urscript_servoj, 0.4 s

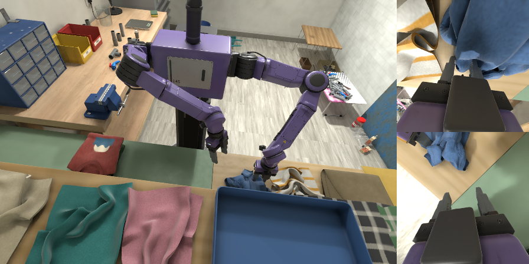R joints 112 -11 62 94 -69 -52 62, 384 177 918, 18 25 -95, 82 -58 0, 61. L joints 107 76 40 110 -80 -67 53, 406 390 800, 0 0 -100, 0 -100 0, 37. Torso joints 774. Base. Camera 913 91 1686, -65 -2 -76, -11 99 6
servoj([1.9592, -0.1861, 1.0787, 1.6482, -1.2022, -0.9154, 1.0801]) # right
rq_move(90) # right
servoj([1.8636, 1.3333, 0.7014, 1.9217, -1.4041, -1.1744, 0.9229]) # left
rq_move(155) # left
set_torso([0.774])
set_base([0.000, 0.000, 0.0000])

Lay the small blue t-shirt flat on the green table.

servoj([1.9583, -0.1872, 1.0790, 1.6456, -1.2006, -0.9166, 1.0786]) # right
servoj([1.8593, 1.3308, 0.6998, 1.9183, -1.4065, -1.1665, 0.9196]) # left
rq_move(169) # left
set_base([0.000, 0.000, 0.0003])
